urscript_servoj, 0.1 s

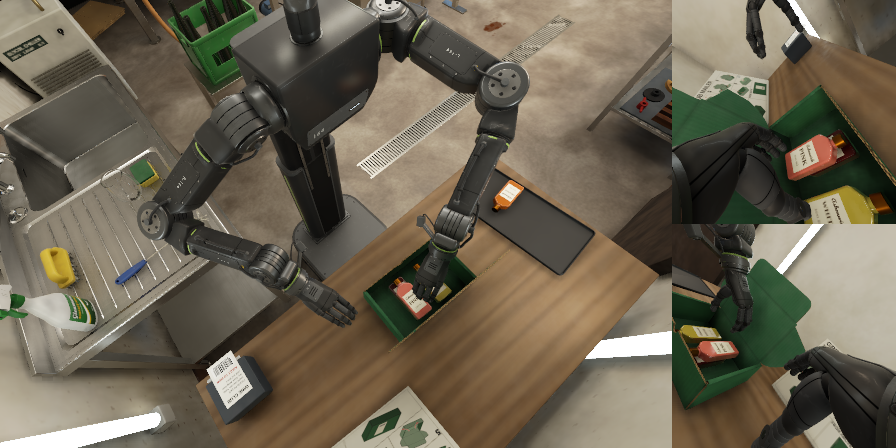R joints -29 57 9 131 38 -37 18, 424 -293 172, 32 11 -94, 89 29 34, 81, tips 13 -11 103, 18 89 104, 4 90 105, -11 90 102, -24 88 86. L joints 85 12 -117 81 82 -25 -3, 524 -76 115, 14 4 -99, -23 97 1, 64, tips 12 -1 104, 18 -78 105, 3 -78 105, -11 -78 102, -24 -79 90. Torso joints 859. Base. Camera 584 -332 945, -38 21 -90, 65 75 -10
servoj([-0.5074, 0.9916, 0.1635, 2.2868, 0.6657, -0.6440, 0.3137]) # right
rq_move(0) # right
set_thumb([0.013, -0.011, 0.103]) # right
set_index([0.018, 0.089, 0.104]) # right
set_middle([0.004, 0.090, 0.105]) # right
set_ring([-0.011, 0.090, 0.102]) # right
set_little([-0.024, 0.088, 0.086]) # right
servoj([1.4885, 0.2098, -2.0376, 1.4194, 1.4293, -0.4327, -0.0610]) # left
rq_move(52) # left
set_thumb([0.012, -0.001, 0.104]) # left
set_index([0.018, -0.078, 0.105]) # left
set_middle([0.003, -0.078, 0.105]) # left
set_ring([-0.011, -0.078, 0.102]) # left
set_little([-0.024, -0.079, 0.090]) # left
set_torso([0.859])
set_base([0.000, 0.000, 0.0000])

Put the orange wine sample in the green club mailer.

servoj([-0.5071, 0.9912, 0.1626, 2.2857, 0.6652, -0.6432, 0.3133]) # right
set_thumb([0.012, -0.011, 0.103]) # right
set_index([0.018, 0.088, 0.105]) # right
servoj([1.4547, 0.4454, -1.9816, 1.6736, 0.9525, -0.5475, 0.4608]) # left
rq_move(51) # left
set_thumb([0.012, -0.001, 0.105]) # left
set_index([0.018, -0.077, 0.105]) # left
set_little([-0.023, -0.079, 0.091]) # left
set_base([0.000, 0.000, -0.0001])
